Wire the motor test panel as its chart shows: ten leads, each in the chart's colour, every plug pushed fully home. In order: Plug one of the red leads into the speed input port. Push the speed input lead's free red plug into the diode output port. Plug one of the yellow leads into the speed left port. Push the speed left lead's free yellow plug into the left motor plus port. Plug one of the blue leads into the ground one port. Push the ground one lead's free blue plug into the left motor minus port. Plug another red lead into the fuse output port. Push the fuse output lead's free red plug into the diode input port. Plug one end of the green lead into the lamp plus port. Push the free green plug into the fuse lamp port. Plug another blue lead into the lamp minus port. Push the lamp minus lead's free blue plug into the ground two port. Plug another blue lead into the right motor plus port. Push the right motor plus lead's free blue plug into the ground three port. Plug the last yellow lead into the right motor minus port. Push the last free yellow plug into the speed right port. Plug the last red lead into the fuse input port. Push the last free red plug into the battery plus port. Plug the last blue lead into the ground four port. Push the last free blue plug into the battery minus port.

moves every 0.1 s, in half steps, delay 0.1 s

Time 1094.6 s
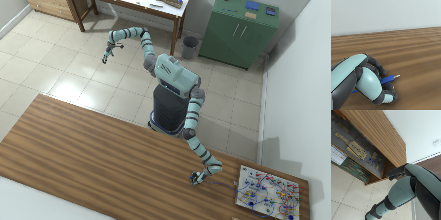C562 R401800521488599509443501418081t513490603i518589604m503590605e469779582 L571846299433572517525500597013t514479590i514442592m505463560e560794363

Lt501495500i501505500m500500502
Li501505500
Lt500497500i500505500
Lt500498500i501505500
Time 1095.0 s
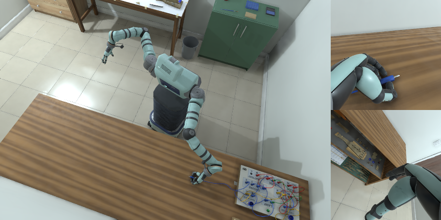C562 R400800521489599509443501418081t513490603i518589604m503590605e469779582 L571846299433572517525500597008t515475590i515446592m505464560e560794363

Li501505500
Lt500498500i501505500
Lt499503500i500505500
Lt500501500i500501500
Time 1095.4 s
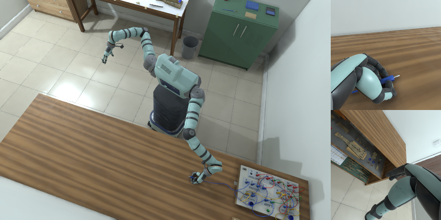C562 R400800521488599509443501418081t513490603i518589604m503590605e469779582 L571846299433572517525500597003t515474590i516452592m505464560e560794363

Lt501492496i501508495m500500501
Lt502482491i503515488m500500499
Lt503478487i505519484m500500498
Lm500500498
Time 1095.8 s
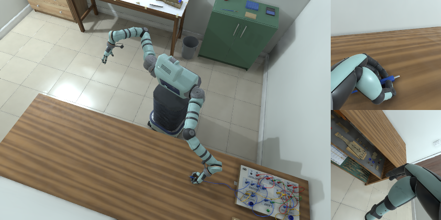C562 R400800521489599509443501418081t513490603i518589604m503590605e469779582 L571846299433572517525500597002t515473590i516454591m505463560e560794363

Lt503477486i505520484m500500498
Lm500500498
Lm500500498
hold
